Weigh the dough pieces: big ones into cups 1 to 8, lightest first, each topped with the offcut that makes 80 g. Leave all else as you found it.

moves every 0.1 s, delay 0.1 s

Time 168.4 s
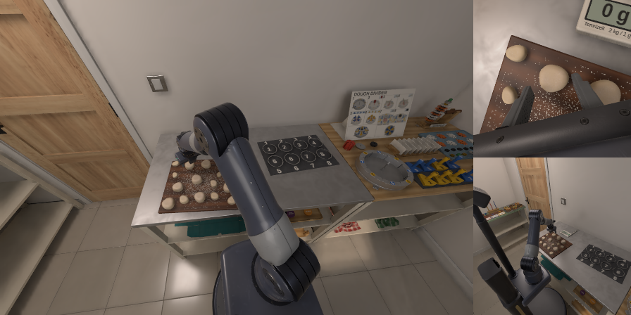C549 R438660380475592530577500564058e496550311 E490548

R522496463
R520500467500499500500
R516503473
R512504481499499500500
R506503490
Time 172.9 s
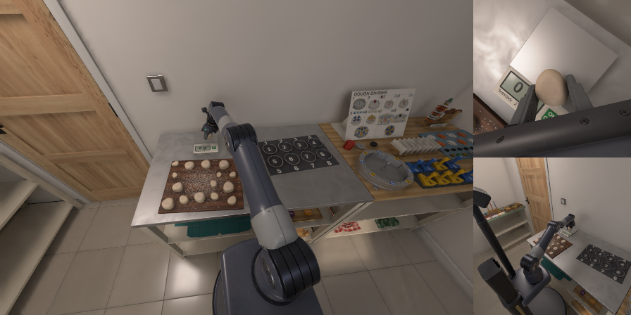C549 R455663435466592520551500586043e505589345 E490548

hold
hold
hold
R500504500500500500500
R500509500
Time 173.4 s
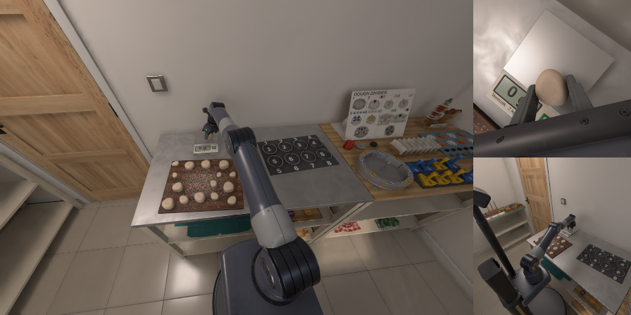C549 R456664437466592520551500586043e505593347 E490548

R500510499
R501507499
R501504499
R501502499500500500515
hold
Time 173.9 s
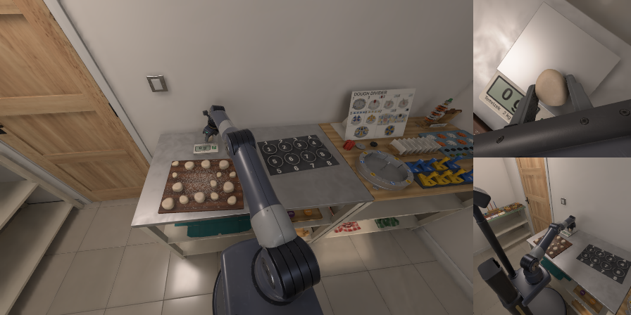C549 R455668437466592520551500586043e504596347 E490548

hold
hold
hold
hold
hold
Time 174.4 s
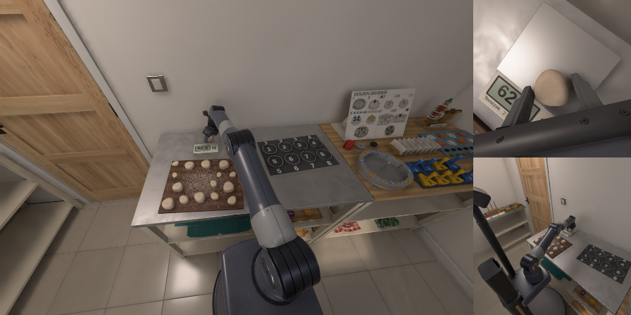C549 R455669437466592520551500586058e504596347 E490548

hold
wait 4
R501499499500500500497
R501500499
R501500499500500500497
hold
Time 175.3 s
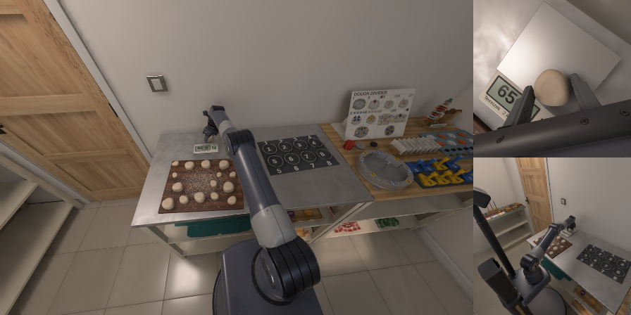C549 R455669437466592520551500586055e504596347 E490548

R501499499500500500497
hold
R501499499500500500497
hold
R501498499500500500497
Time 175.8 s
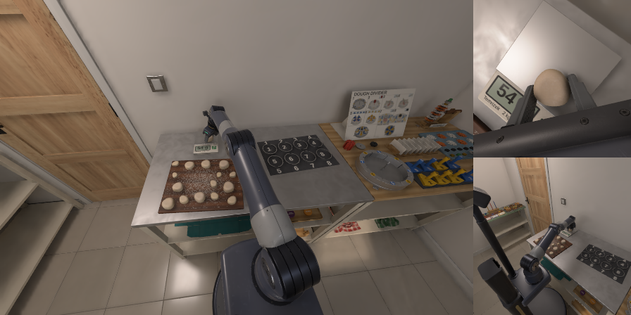C549 R455669437466592520551500586048e504597348 E490548

R501498499500500500497
R501499500500500500497
R501499500500500500497
R501499499501500500497
R501498499501500500497
